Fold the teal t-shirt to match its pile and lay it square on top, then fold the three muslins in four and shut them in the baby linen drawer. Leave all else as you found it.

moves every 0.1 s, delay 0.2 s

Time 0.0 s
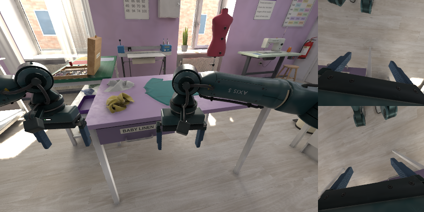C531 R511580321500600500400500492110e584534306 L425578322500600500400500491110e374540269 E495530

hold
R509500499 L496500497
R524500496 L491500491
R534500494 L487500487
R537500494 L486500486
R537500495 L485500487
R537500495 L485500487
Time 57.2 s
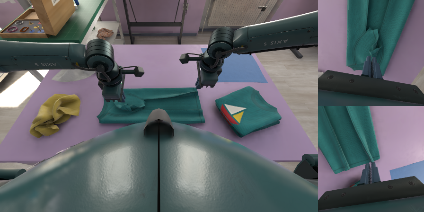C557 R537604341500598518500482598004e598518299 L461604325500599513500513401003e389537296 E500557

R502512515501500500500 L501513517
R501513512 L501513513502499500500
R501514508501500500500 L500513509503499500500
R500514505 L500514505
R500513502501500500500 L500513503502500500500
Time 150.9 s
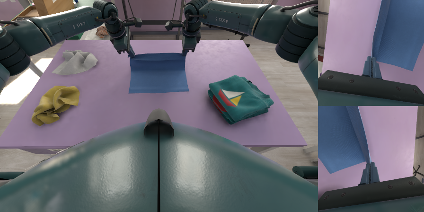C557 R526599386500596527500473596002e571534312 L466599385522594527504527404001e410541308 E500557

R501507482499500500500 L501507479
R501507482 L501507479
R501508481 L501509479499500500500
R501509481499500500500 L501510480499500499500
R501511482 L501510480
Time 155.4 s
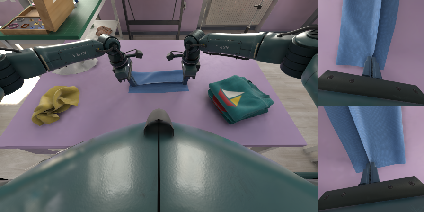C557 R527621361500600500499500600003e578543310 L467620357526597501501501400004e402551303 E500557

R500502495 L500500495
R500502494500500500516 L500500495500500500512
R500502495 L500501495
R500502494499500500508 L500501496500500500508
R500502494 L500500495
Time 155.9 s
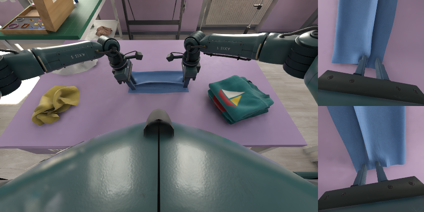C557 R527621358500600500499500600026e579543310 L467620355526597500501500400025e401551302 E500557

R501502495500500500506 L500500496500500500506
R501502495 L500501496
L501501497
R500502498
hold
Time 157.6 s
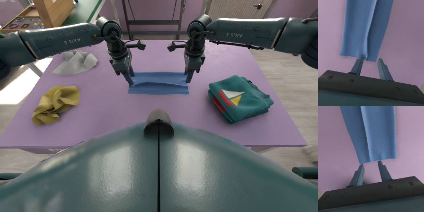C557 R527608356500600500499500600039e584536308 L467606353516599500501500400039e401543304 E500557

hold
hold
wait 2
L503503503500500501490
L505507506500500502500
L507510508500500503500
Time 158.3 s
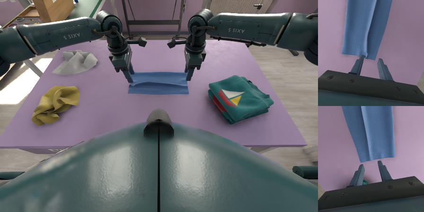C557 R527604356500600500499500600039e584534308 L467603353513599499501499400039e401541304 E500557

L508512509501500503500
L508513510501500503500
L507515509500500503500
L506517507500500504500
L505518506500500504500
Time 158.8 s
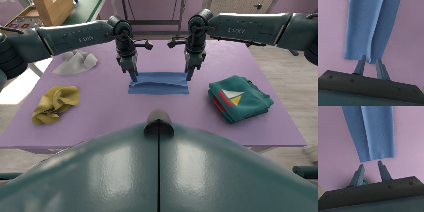C557 R527604356500600500499500600039e584534308 L471608357508600500501500400029e408542308 E500557

L503517505501500504500
L502515503501500503500
L501514501500500503500
L500512501
L501507501500500501500
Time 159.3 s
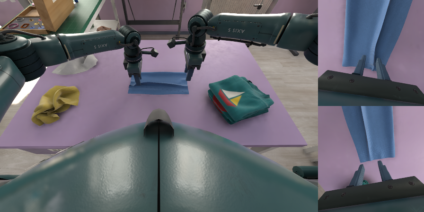C557 R527604356500600500499500600039e584534308 L473617359502600500501500400029e416546310 E500557

hold
hold
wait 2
L500502500
L500504500
L500505499
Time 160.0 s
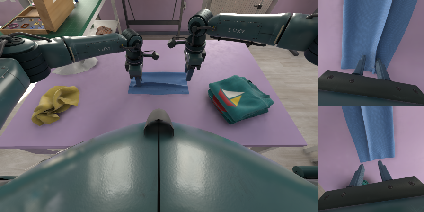C557 R527604356500600500499500600039e584534308 L473620360500600500501500400029e418547310 E500557

L500504500
L500504500
L500504500
hold
L500505500
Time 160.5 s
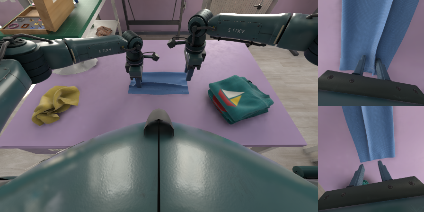C557 R527604356500600500499500600039e584534308 L473621360500600500501500400030e418548310 E500557

hold
L500504500
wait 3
L500504499500500500506
L500504498
L500504496500500500510
L499504495
L499504496500500500506
L499504496
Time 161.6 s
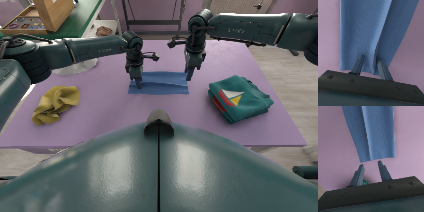C557 R527604356500600500499500600039e584534308 L473621359500600501501501400040e418548310 E500557

L500504496500500501506
L499504495
L500504495499500500505
L499504496
L500504496500500500505
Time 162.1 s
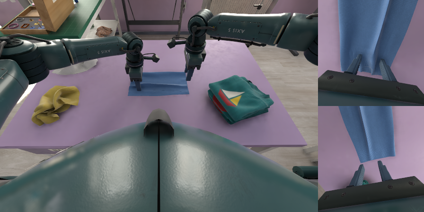C557 R527604356500600500499500600039e584534308 L473621358500600501501501400052e417548310 E500557

L500504496
L499505497
L499505498
hold
hold
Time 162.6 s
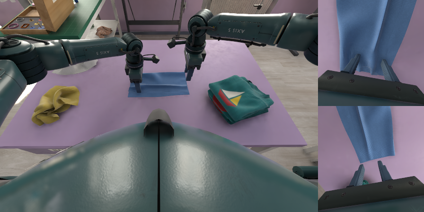C557 R527604356500600500499500600039e584534308 L473621356500600501501501400061e416548309 E500557

L498496500
L496490499
L494482500
L493477499
L492474500
L493475500
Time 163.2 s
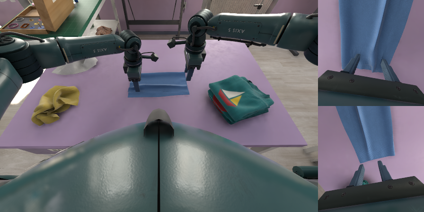C557 R527604356500600500499500600039e584534308 L472617356500600500501500400061e414546309 E500557

L494478500
L495483500
L497490500
hold
hold
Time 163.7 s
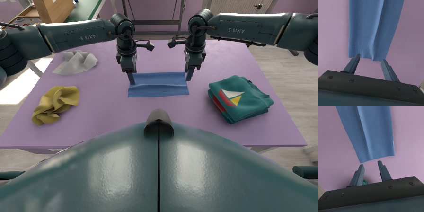C557 R527604356500600500499500600039e584534308 L468606356500600501501501400061e409540308 E500557

hold
L502505499500500500466
L503509499
L503514498
L504516498
L504518498
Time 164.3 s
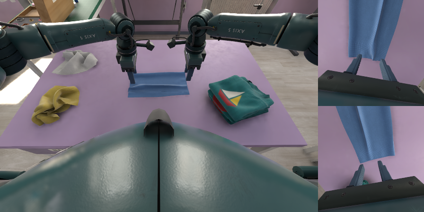C557 R527604356500600500499500600039e584534308 L468606355500600500501500400048e410541308 E500557

L503519499
L502519499
L501517500499500500500
L501515500
L501513500
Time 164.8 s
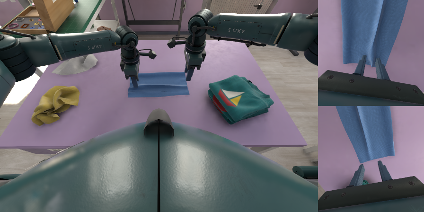C557 R527604356500600500499500600039e584534308 L470615355500600500501500400027e412545308 E500557

L500507500
hold
hold
L500500500500500500490
hold
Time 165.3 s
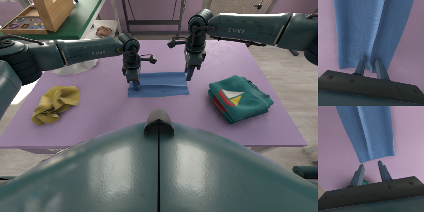C557 R527604356500600500499500600039e584534308 L470621355500600499501499400027e413548308 E500557

hold
hold
L500500500500500500491
L500500500500500500491
L500501500500500500495
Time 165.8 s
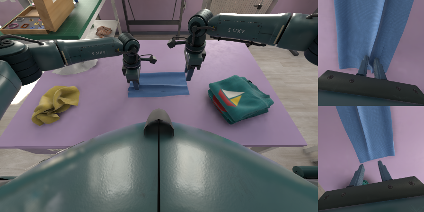C557 R527604356500600500499500600039e584534308 L470621355500600499501499400013e413548308 E500557

hold
hold
L500500500
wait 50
L500499499
L500497497
L500496495
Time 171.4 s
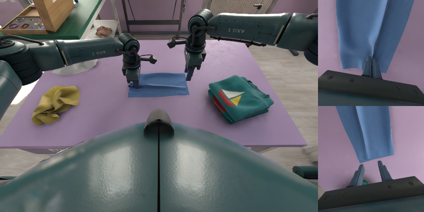C557 R527604356500600500499500600039e584534308 L470621355500600499501499400002e413548308 E500557

L500496493
L500497492
L500498490
L500499490
L500500490501500500500
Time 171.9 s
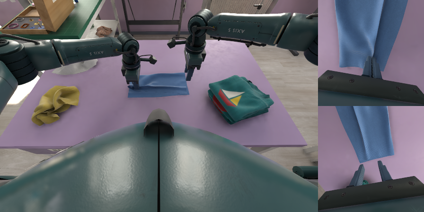C557 R527604356500600500499500600039e584534308 L470619352500600500501500400002e411547308 E500557

L500501492
L500502494
L500502496
L500502497500500500528
L500501497
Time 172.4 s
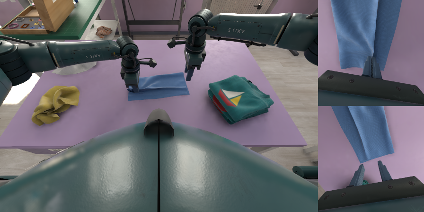C557 R527604356500600500499500600039e584534308 L470619347500600501501501400002e408547307 E500557

L500500495500500500534
L500498494
L500497495
L499492498
L497486499
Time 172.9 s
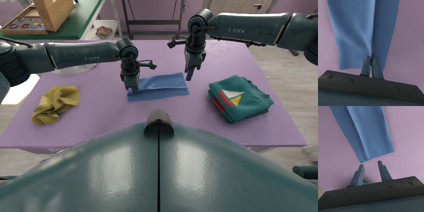C557 R527604356500600500499500600039e584534308 L470619345500600501501501400012e407547306 E500557

L494480500
L493478500
L493476500
L493476500
L494479500
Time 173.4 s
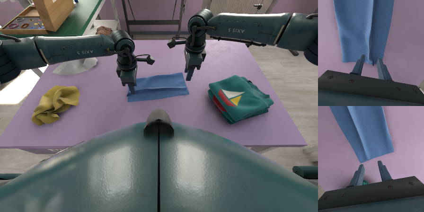C557 R527604356500600500499500600039e584534308 L468612344500600501501501400036e404543305 E500557

L495484500
L497491500
hold
hold
hold
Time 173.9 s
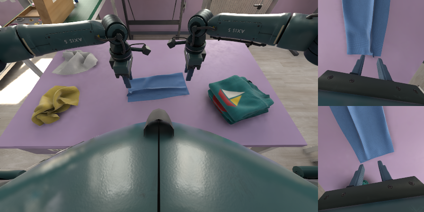C557 R527604356500600500499500600039e584534308 L465603344500600501501501400036e401539304 E500557

R500500501500504500494 L497498499
R499501502500507500500 L493496497
R498502502500510500500 L491494497
R497502502500511500500 L489494496
R497502503500513500500 L488494496
R497502504500514500500 L487494495499500500500
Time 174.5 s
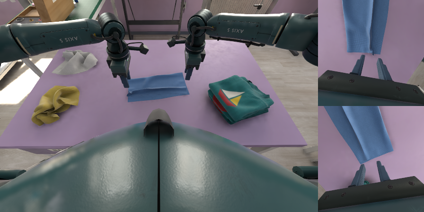C557 R527605356500600500508500600033e583534309 L463601344500600501501501400036e399538303 E500557

R497503504500515500500 L486493495
R497504503500516500500 L485492495
R497504503500517500500 L484492495
R498504503500518500500 L483492494e485492489
R497505503500519500500 L482492494
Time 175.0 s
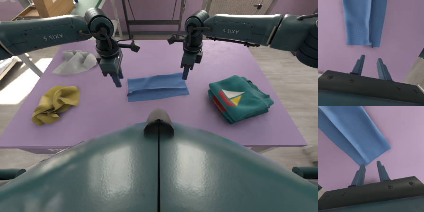C557 R525606358500600499533501594033e581535309 L456597341500600500501500400036e393536299 E500557

R497506503500519500500 L481492494
R498507503500519500500 L481491495
R498507502500519500500 L481491494
R498507502500519500500 L481492494
R498507502501519500500 L481493494
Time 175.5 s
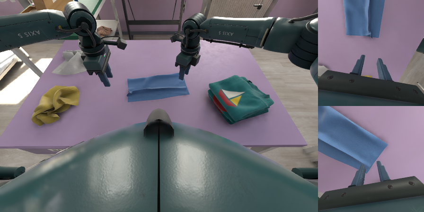C557 R524609359500600499562501578033e578537310 L447593338500600500501500400036e386533293 E500557

R499508502501519500500 L481492495
R499508501500518500500 L481492495
R499508501500517500500 L482493495
R499508501500516500500 L483494496
R500508501500515500500 L484494496
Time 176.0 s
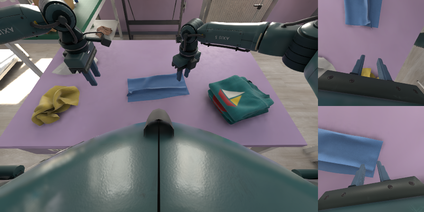C557 R523612360500600500584500555033e576539311 L438589336500600500501500400036e379532286 E500557

R500507501500514500500 L485494496
R500507501500514500500 L485495496
R499506501500512500500 L487496497
R499506500500510500500 L489496497
R500505500500509500500 L491496498
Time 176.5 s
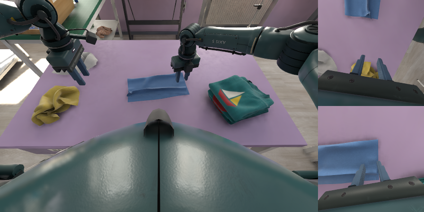C557 R523617361500600500596500527033e575541311 L428586333500600500501500400036e374531280 E500557

R500503500 L494498499
R500501500500502500500
hold
hold
hold
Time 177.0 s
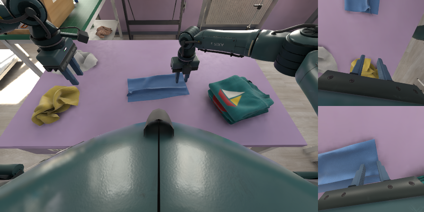C557 R523619361500600500599500515033e574542311 L424584333500600500501500400036e372531277 E500557

hold
hold
R499500499
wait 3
R499500500
R496502501
R495503501
R497504501
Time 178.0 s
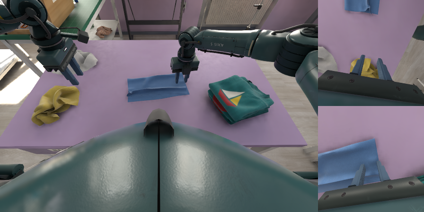C557 R522619361500600500599500514033e574542311 L424584333500600500501500400036e373531277 E500557

R500503500
R500504500
R500504500
R500504500
R500503500
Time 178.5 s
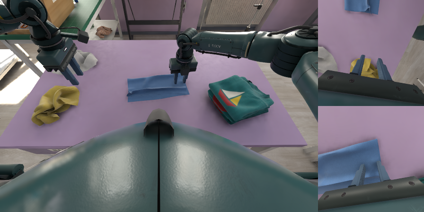C557 R521620361500600500599500514033e573543311 L424584333500600500501500400036e373531277 E500557

R500503500
R500504500
L500500500
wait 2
R500504500500500500495
R499503500
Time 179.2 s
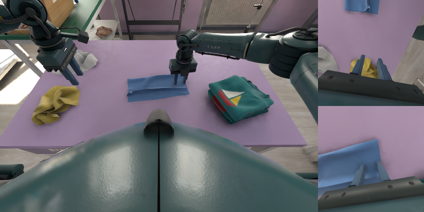C557 R521621361500600500599500514033e572544311 L424584333500600500501500400036e373531277 E500557

hold
hold
R500504499500500501495
R499504499
hold
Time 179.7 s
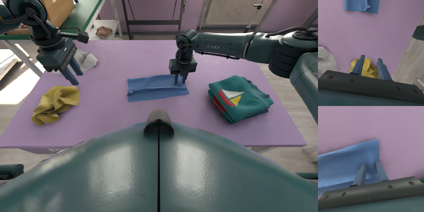C557 R521621361501600500599499514029e572544311 L424584333500600500501500400036e372531277 E500557

R499503499
R499503499500500500494
R499504500
hold
hold
R499503499499500500495
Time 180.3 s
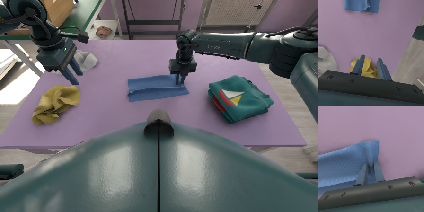C557 R521621361500600500599500514018e572544311 L424584333500600500501500400036e372531277 E500557

hold
hold
R499504500
R499504500500499501493
R498503500500499501493
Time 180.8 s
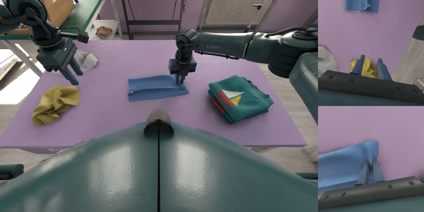C557 R521621361501600500599499514013e572544312 L424584333500600500501500400036e373531277 E500557

R499504499500500500500
R499504499500500500495
hold
hold
hold
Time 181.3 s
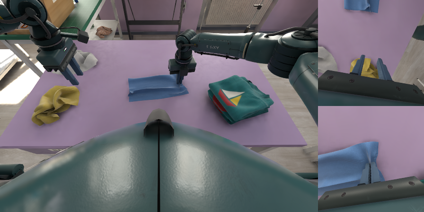C557 R520621361500600500599500515004e572544312 L424584333500600500501500400036e372531277 E500557

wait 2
R500498500
R499495500
R499491500
R499487499
R499485500
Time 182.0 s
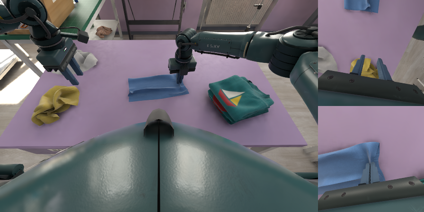C557 R520620361500600500599500515002e572544311 L424584332500600500501500400036e372531277 E500557

R499485500
R499488500
R499490500
hold
R500498500
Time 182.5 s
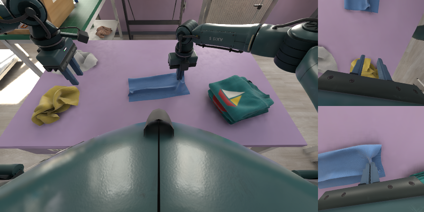C557 R519613361500600500599500515002e573540312 L424584332500600500501500400036e373531277 E500557

hold
hold
R501504501
R501509501
R502513500500501500500
R502514500
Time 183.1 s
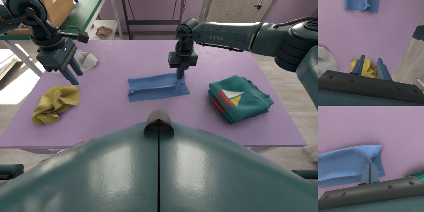C557 R520613361500600500599500515002e573540312 L424584332500600500501500400036e373531277 E500557

R502514500
R502512500500500500540
R501507501500500500540
R500502501500500500540
R498500500500500500537
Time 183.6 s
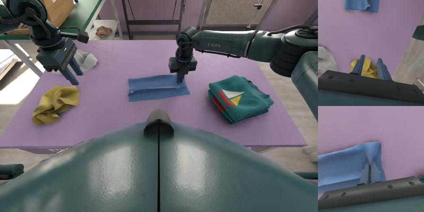C557 R521620361500600500599500514010e573543311 L424584332500600500501500400036e373531277 E500557

R498499499
hold
R499499500
R499500500
R498501500
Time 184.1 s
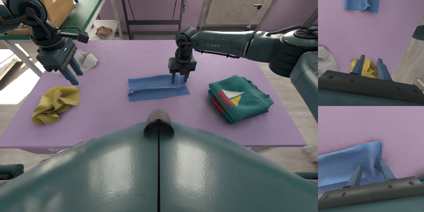C557 R520620361500600500599500514051e572543311 L424584332500600500501500400036e373531277 E500557

hold
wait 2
R499501500500499501500
R498502500500499503500
hold
hold
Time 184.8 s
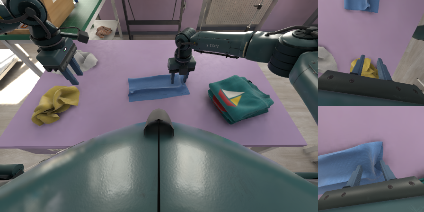C557 R519620361500600500599500514051e572544312 L424584332500600500501500400036e373531277 E500557

R499500500
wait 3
R500501500
R500502500
R500504500
R500504500
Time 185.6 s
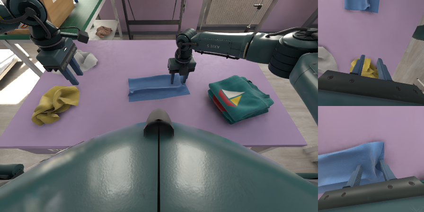C557 R519621361497600500599503515051e572544311 L424584332500600500501500400036e373531277 E500557

R500505500
hold
hold
R500505500
R499505500500500501495
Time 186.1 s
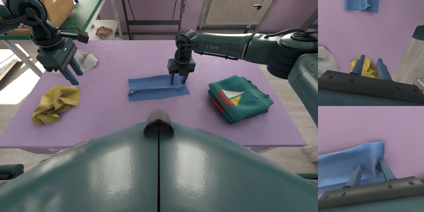C557 R519621362498600500599502515051e572545312 L424584333500600500501500400036e373531277 E500557

R498505500
R497504499500500501493
R497504499
R497504499499500501495
R497505499
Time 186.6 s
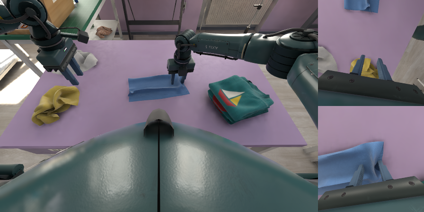C557 R518621361498600500599502515041e571545312 L424584333500600500501500400036e373531277 E500557

R496504499500500501495
R496504498
R496505499500499501494
R497505499
R497504499499500501495
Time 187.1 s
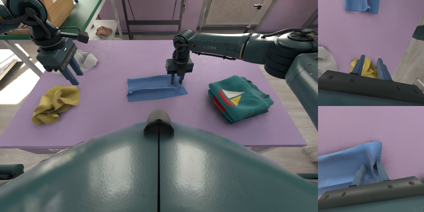C557 R517621361498600500599502514028e570545312 L424584333500600500501500400036e373531277 E500557

R496504499
R496505499500500501495
R496505498
R496504498500500500492
R494504498499500500492
